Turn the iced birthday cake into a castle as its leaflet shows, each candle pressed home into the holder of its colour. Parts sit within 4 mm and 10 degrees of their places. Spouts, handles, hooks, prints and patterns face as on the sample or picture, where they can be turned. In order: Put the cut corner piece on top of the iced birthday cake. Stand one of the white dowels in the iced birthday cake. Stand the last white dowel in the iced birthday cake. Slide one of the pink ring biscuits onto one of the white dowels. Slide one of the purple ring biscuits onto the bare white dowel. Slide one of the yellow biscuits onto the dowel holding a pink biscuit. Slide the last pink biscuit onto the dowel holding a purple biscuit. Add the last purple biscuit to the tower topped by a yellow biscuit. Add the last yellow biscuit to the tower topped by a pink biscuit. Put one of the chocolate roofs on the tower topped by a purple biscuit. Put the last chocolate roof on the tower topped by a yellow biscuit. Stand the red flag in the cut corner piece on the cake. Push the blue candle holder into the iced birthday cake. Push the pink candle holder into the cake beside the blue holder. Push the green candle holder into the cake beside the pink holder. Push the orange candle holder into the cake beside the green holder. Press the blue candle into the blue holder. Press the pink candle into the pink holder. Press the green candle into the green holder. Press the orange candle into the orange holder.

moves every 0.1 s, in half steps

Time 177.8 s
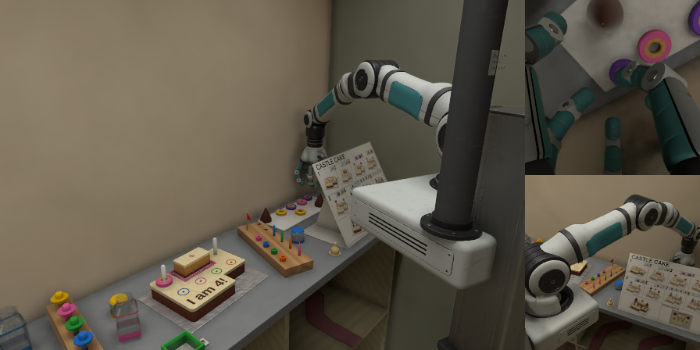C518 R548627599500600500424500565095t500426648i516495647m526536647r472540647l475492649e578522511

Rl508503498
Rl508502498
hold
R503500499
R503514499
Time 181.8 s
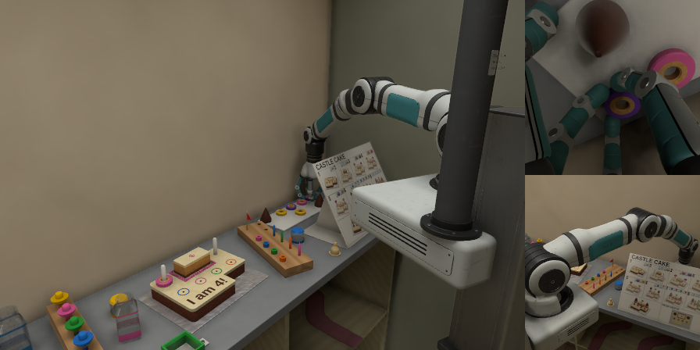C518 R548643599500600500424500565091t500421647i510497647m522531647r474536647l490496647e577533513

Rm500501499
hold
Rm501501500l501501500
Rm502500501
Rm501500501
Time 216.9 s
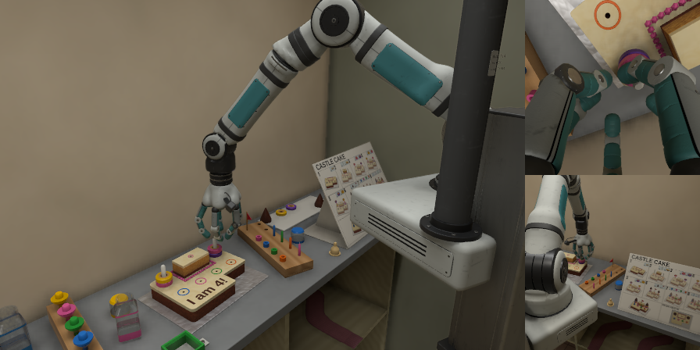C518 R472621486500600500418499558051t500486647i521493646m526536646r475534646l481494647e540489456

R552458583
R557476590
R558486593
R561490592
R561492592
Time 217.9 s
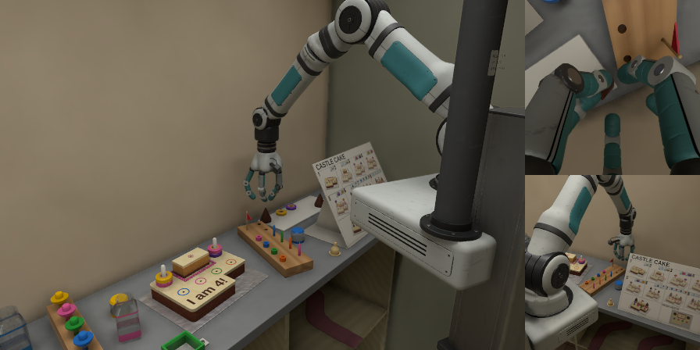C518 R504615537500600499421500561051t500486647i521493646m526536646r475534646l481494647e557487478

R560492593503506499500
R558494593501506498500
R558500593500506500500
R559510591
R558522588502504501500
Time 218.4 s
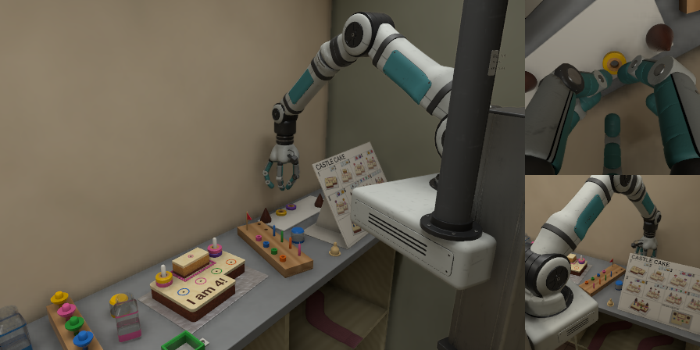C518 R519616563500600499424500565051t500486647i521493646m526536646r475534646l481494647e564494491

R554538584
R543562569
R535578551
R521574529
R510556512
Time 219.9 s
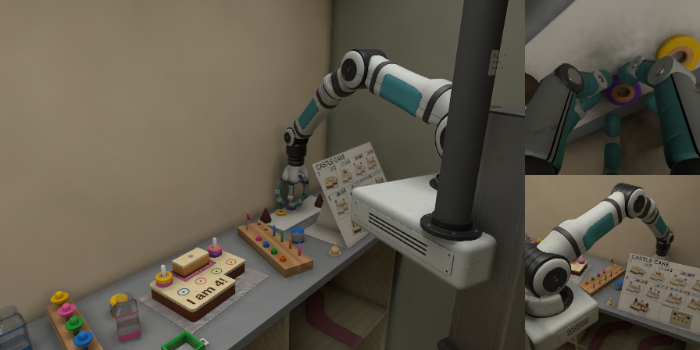C518 R529639577500600500424500566051t500486647i521493646m526536646r475535646l481494647e566515504

R502518501
R503512499
R501508498
R501506498
R503504499
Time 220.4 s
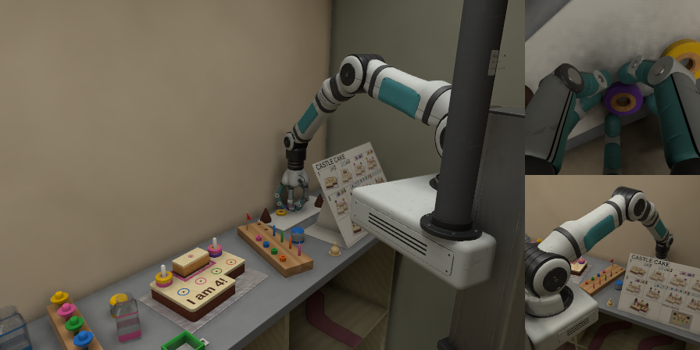C518 R529643577500600500424500566051t500486647i521493646m526536646r475534646l482494647e566518505

hold
Rl499500500
Rm501500500l498500500
Rl497500500
Rt500501500i499500500m499499500r501499500l502501500
Rt500505500i496501500m497496500r503496500l504501500
hold
Rt500505500i496501500m497496500r503496500l505501500
Rt500505500i496502500m497496500r503496500l505501500
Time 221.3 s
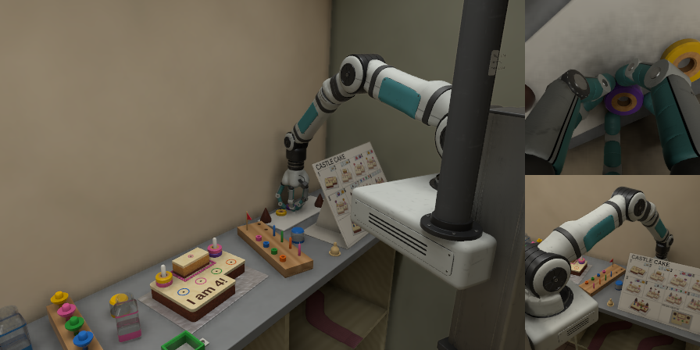C518 R529643577500600500424500566042t500491646i517494646m524532646r477531646l484495646e566518505

Rt500505500i496502500
Rt500499500i496502500m500501500r500501500l505502500
Ri495501500l506502499
Ri495501500l501500499
Rt500504499i497501498m497496499r503496499l504501498
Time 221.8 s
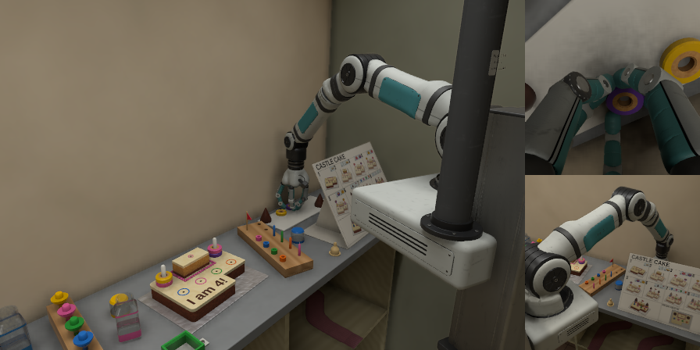C518 R529642577500600500424500566043t500491647i513496648m524533647r478531647l487496648e566518505

Rt500508497i493502495m494491498r506492498l509503495
Rt500510494i489504492m492488495r508488495l514504492
Rt500509494r508489495l513504492
Rm492489496
Rm492490496
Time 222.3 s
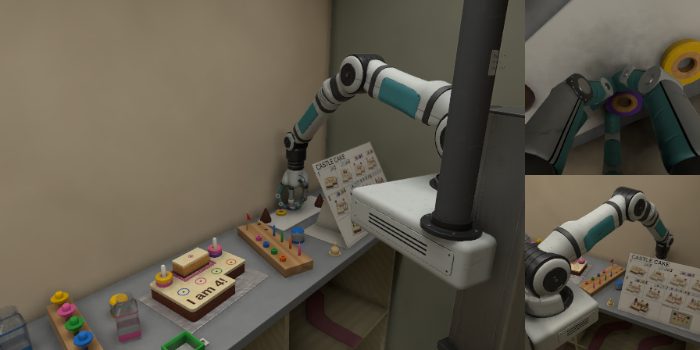C518 R529643577500600500424500566037t500494646i511496645m523531646r479529646l489497646e566518505

R502496496t500508496i491504495
R500474496m491490496r508490496
R495448488
R481432466
R467430445
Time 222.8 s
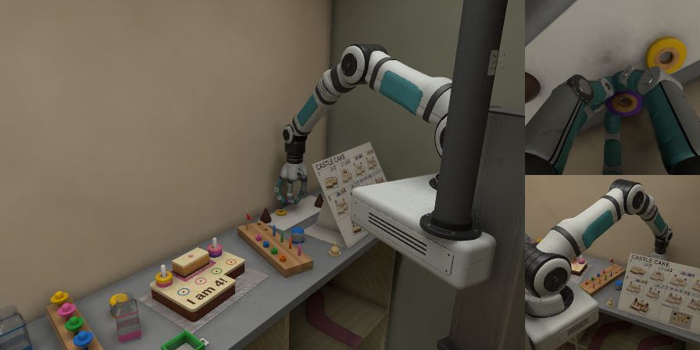C518 R527634574500600500424500566037t500494646i511496645m523531646r479529646l489497646e566510501

R456442428
R448458417
R444472411
R444478411
R446480412
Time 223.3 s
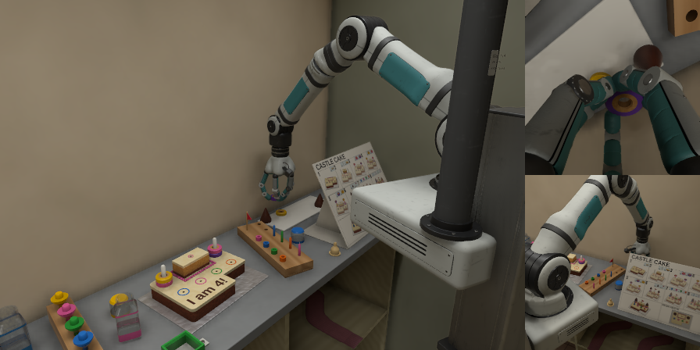C518 R512623552500600501424500566037t500494646i511496645m523531646r479529646l489497646e560495488

R446480412
R444482411
R444482411
R444480411t500508495i492504495m490491496
R445480409
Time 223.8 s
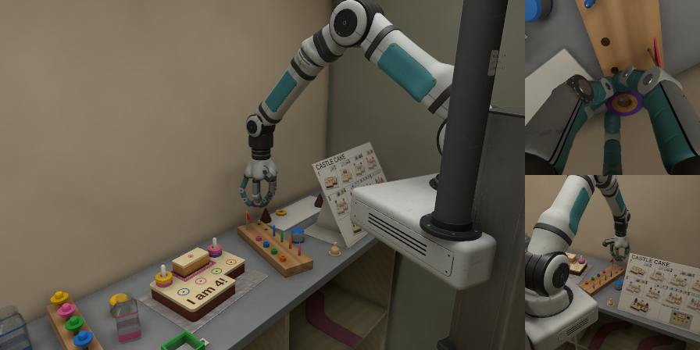C518 R496618527500600501425500566037t500494646i511496645m523531646r479529646l489497646e553488476

R444480411
R444480411
R444480411
R444480411
R446482412
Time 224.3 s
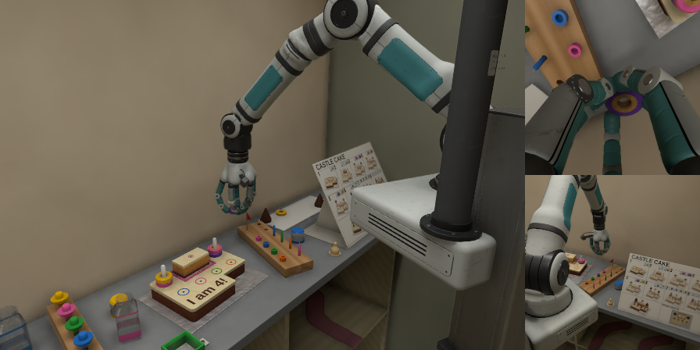C518 R480614503500600501424500566037t500495646i511496645m522532646r478529646l489497646e547485463

R444480411
R444480411r510491496
R444480411
R447482410
R444480411
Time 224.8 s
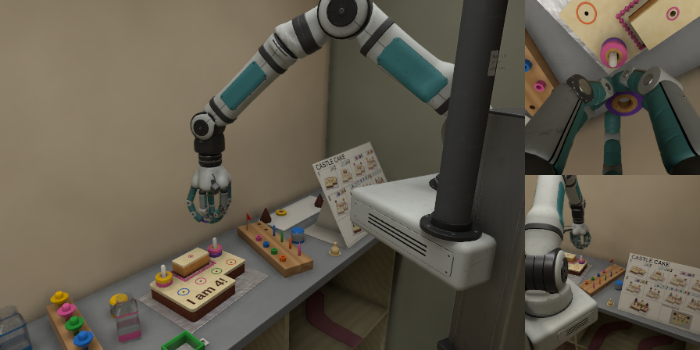C518 R464609479500600501425500566037t500495646i511497645m522532646r479529647l489497646e542485451

R444482411
R444484411
R444492411
R446504412
R453530420
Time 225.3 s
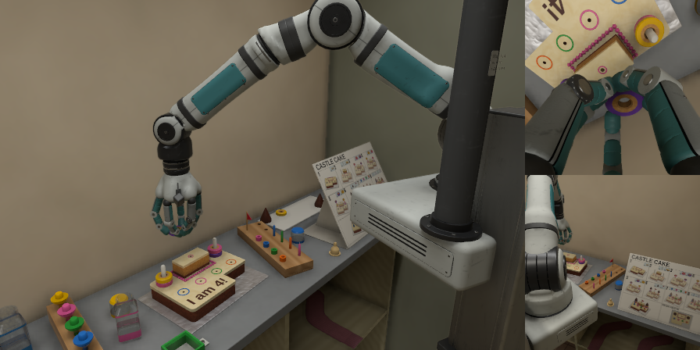C518 R448607454500600500424500566037t500495646i511497645m522532646r479529647l489497646e534491440

R461552435
R478558460
R491548482
R500526496
hold
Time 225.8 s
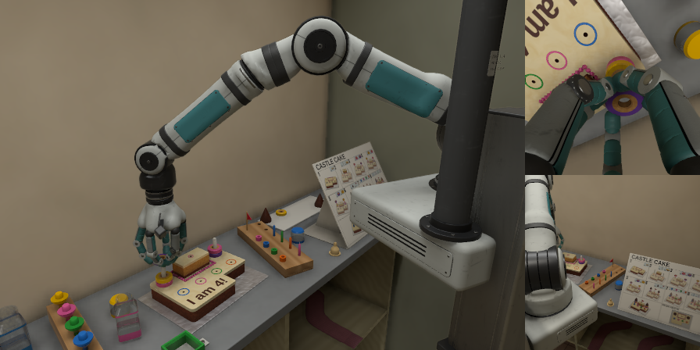C518 R441620444500600500424500566037t500495646i511497645m522532646r479529647l489497646e527501436

hold
R503498499
Rt499507496i493504495r510490495
R503504499
R504508497
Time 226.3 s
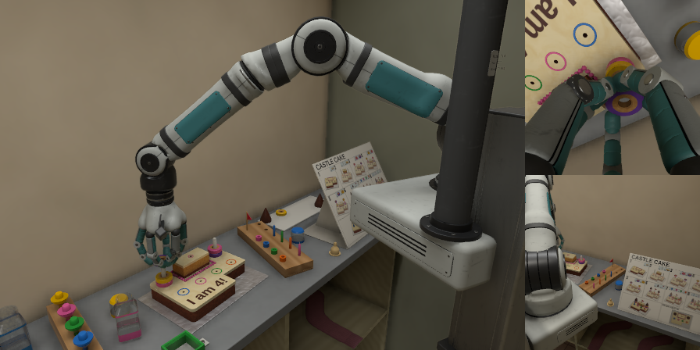C518 R441621444500600500424500566037t500495646i511497645m522532646r479529646l489497646e527501437

R504514497
R503520499
R504530500
R504534500
R503524499
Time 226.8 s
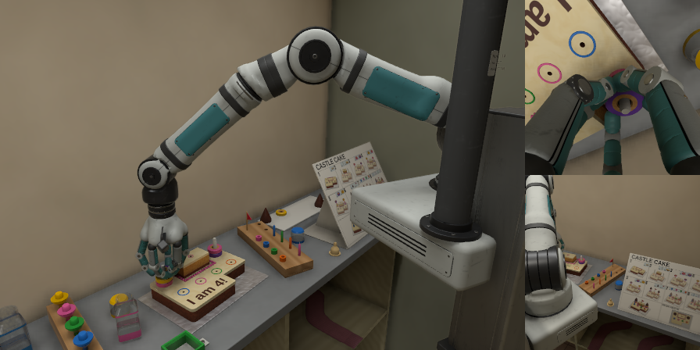C518 R442628444500600500424500566037t500495646i511497645m522532646r479529646l489497646e525505437

R501510498
hold
hold
hold
hold
Rt500497500i502499500m502503500r499502500l498499500
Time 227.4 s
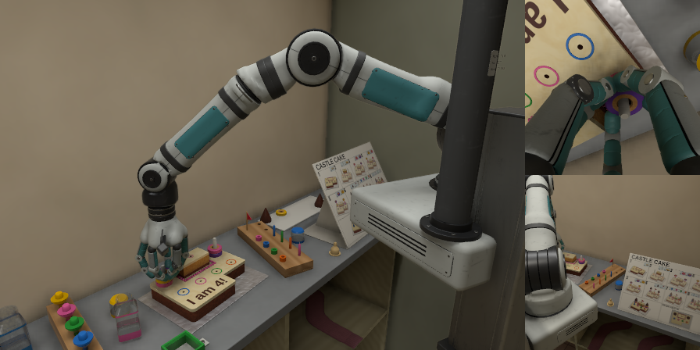C518 R441629444500600500424500566038t500494646i511497645m522532646r479529646l488497646e525506437

Rm502502499r499502499
Rt500497500i502499500r499502499l498499500
Rt500497500i503500500m501503499r499502499l498499500
Rt500499500m502504500r498503500l498499500
Rt500499500i502499500m502503501r497504501l498499500
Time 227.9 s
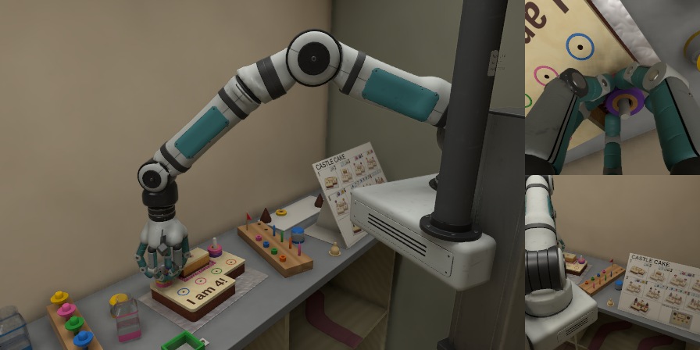C518 R442629444500600500424500566047t500490646i515496645m525536645r476533646l485495646e525506437

Rt500499501i502499500m501501501r497504501l498499500
Rt500498501i503499500l498499500
Ri504499501l498499500
Ri503499501l497499500
Rt500499500m501500500
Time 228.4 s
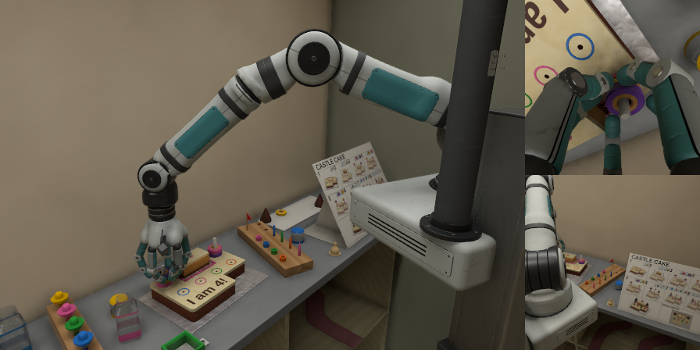C518 R442629444500600500424500566051t500489647i519494646m526536646r474536646l482494646e525506437

hold
R504494502
R507474508
R515454519
R533450546
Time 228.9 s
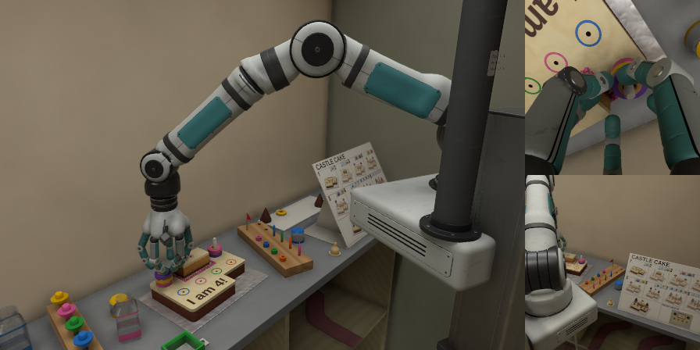C518 R444623447500600500424500565052t500488647i519494646m527536646r474536646l481494646e527502438

R550462573
R558478588500498500500
R558490593
R558496593
R561498592
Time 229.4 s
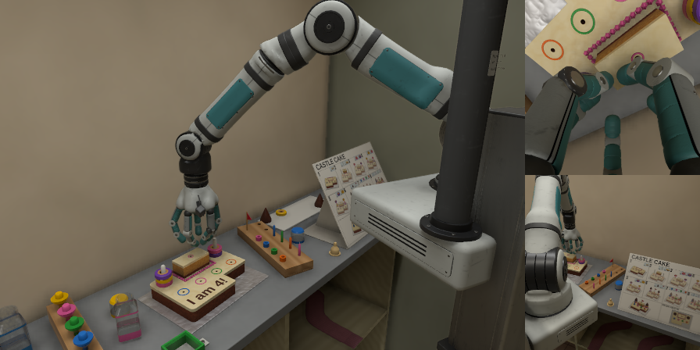C518 R459619472500600500424500565052t500488647i519494646m527536646r474536646l480494646e535493449

R561496592
R561498592501498498500
R561498592
R559498591
R559496591
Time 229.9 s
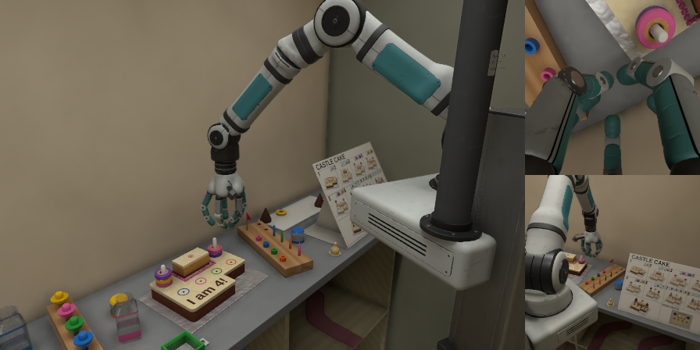C518 R475619498500600500423500564052t500488647i519494646m527536646r474536646l480494646e542489461

R561496592
R561498592500498500500
R559498591
R559498591
R561496592
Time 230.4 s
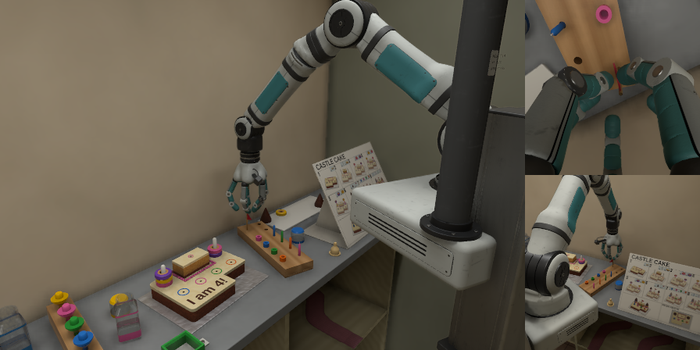C518 R491619523500600499423500563052t500488647i519494646m527536646r474536646l480494646e550489473

R561496592502498501500
R561498592
R559500591
R559502591
R560510589
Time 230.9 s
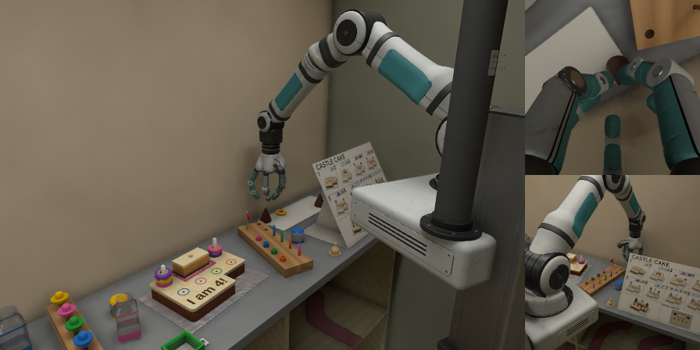C518 R507620549499600499422500563052t500488647i519494646m527536646r474536646l480494646e558494485

R558522585501498498500
R550544577
R542562564
R528564537502500501500
R513554514
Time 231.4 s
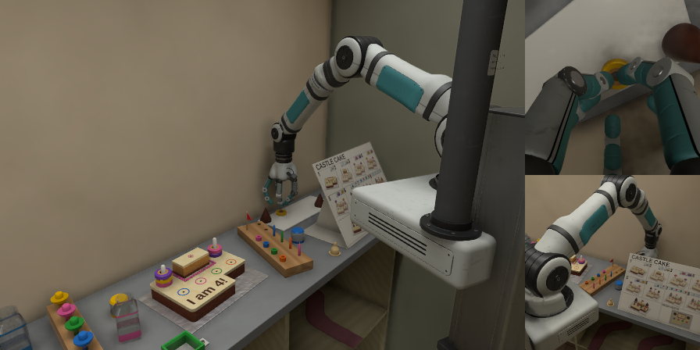C518 R517634566500600499421500562052t500488647i519494646m527536646r474536646l480494646e561507497

R504528502
R503506499
hold
R503498499
Rt500492499i506498500m497497500r502497500l494498500
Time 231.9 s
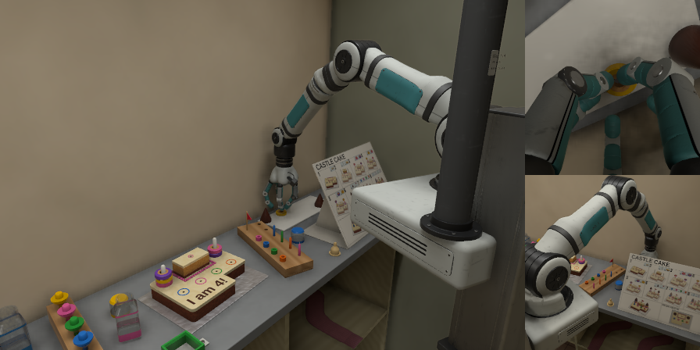C518 R518636566500600500421500562052t500488647i520494646m527536646r474536646l480494646e561510498

hold
Rt500491499i507498500l493498500
Rt500493500
Rt500495501
Rt500498501
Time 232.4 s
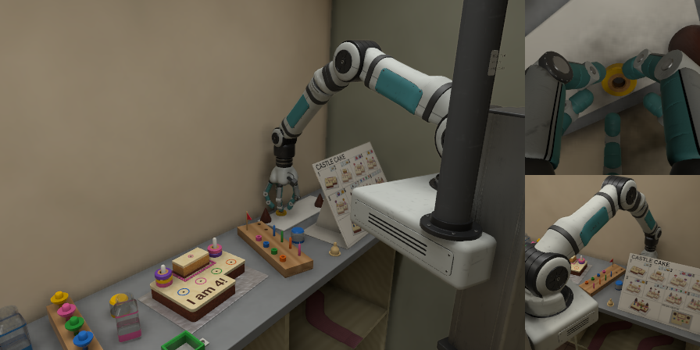C518 R517636566500600500421500562055t500476647i527492646m524533646r476533646l473491646e561510498

hold
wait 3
R501512498
R501526498
R501530498
R502526496
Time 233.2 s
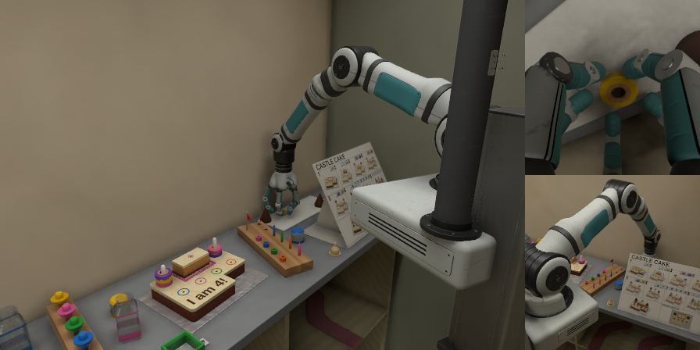C518 R517642566500600500421500562055t500476647i527492646m524533646r476533646l473491646e560513499

R504514497
hold
Rt500499500
Rr500499501
Rt500501500i499500500m500499500r500499500l501500500
Rt500504500i496501500m498497500r502496500l504501500
Rr503496500
Rt500504500i496501500m498497500l504501500
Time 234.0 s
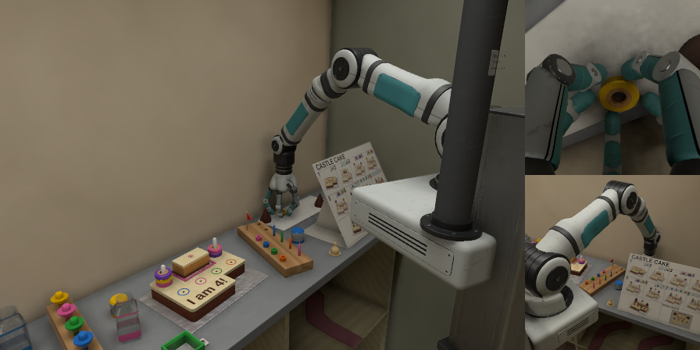C518 R517643566500600500421500562049t500479646i525492646m523531646r478531646l475492646e559514500

Rt500504500i496501500m498497500r503496500l504501500
Rt500504500i496501500m498497500r503496500l504501500
Rt500504500i496501500m498497500l504501500
Rt500504500i501500500m498497500r500501500l504501500
Rt500499500i501500500m501500500l505502500
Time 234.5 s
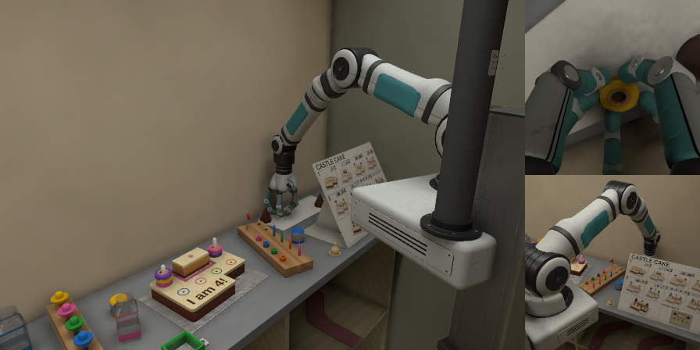C518 R517643566500600500421500562041t500483647i521493647m520528646r480528647l480493647e559514500

Rt500502498i495501498m498497499r503496498l504501498
Rt500506497i490503496m495492497r506491497l507502496
Rt500509495i486504493m492489495r508488495l511504493
Rt500507496i488504494r508490496
Rm493491496
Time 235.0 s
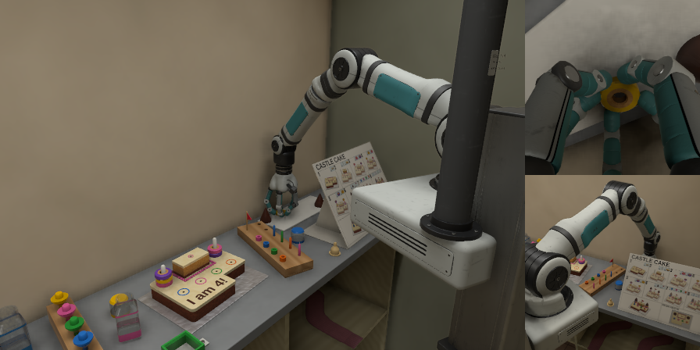C518 R517643566500600500421500562038t500485645i520493646m520527646r480526646l482494646e559514500

Rt500506497
R503494499l509504495
R501474498
R500446496t500503498i492503496m495494497r506494497l506503497
R491424478
R479416458
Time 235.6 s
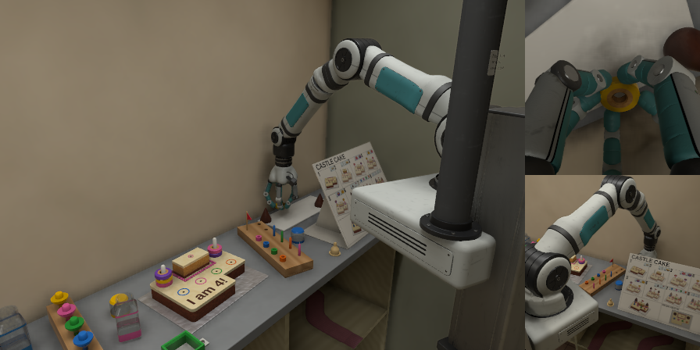C518 R516633564500600500421500562039t500485645i520493646m520527646r480526646l482494646e560507496

R466428435i492503497m495494498
R456448419t500505498i491504496m494493497r507493497l507503496
R451464412m495493497r507494497
R449472411t500504499i492503496m495494498l506502497
R448478408
